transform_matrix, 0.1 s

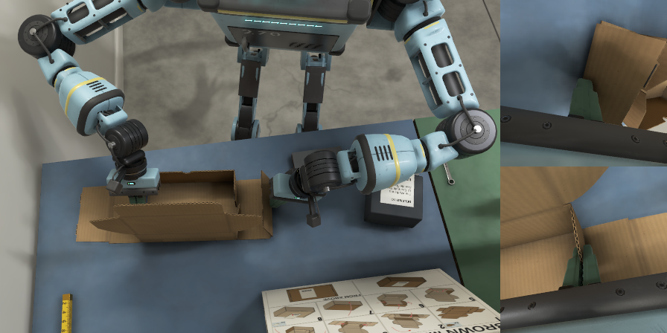R 555 -292 42, 62 9 -78, 14 -99 0, 2. L 478 26 31, 8 -44 -89, 13 -88 45, 0. Base. Camera 836 38 1098, -38 -7 -92, -13 99 -3
right matrix: 0.774 0.140 0.617 0.555 0.110 -0.990 0.087 -0.292 0.623 0.000 -0.782 0.042; gripper: 0.002
left matrix: 0.988 0.131 0.079 0.478 0.153 -0.884 -0.442 0.026 0.011 0.448 -0.894 0.031; gripper: 0.000
base: 0.000 0.000 0.000

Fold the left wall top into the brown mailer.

right matrix: 0.792 0.139 0.595 0.558 0.109 -0.990 0.087 -0.293 0.601 -0.004 -0.799 0.022; gripper: 0.000
left matrix: 0.989 0.126 0.079 0.481 0.149 -0.858 -0.492 0.012 0.006 0.498 -0.867 0.053; gripper: 0.015
